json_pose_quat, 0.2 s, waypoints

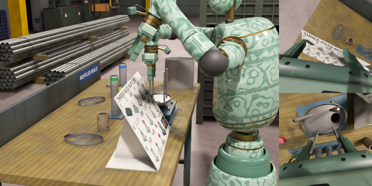R 463 -2 202, 0 0 -100, 1 100 0, 75. L 443 449 388, 50 16 -85, 30 -95 0, 110. Base. Camera 131 1660 602, 22 -94 -28, -97 -23 -1
{"right": {"position": [0.463, -0.002, 0.202], "rotation": [0.001, 0.005, 1.000, 0.000], "gripper": 0.075}, "left": {"position": [0.443, 0.449, 0.388], "rotation": [0.042, -0.951, -0.147, -0.268], "gripper": 0.110}, "base": [0.000, 0.000, 0.000]}

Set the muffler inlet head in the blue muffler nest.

{"right": {"position": [0.463, -0.001, 0.194], "rotation": [-0.003, 0.005, 1.000, 0.003], "gripper": 0.067}, "left": {"position": [0.442, 0.448, 0.388]}}
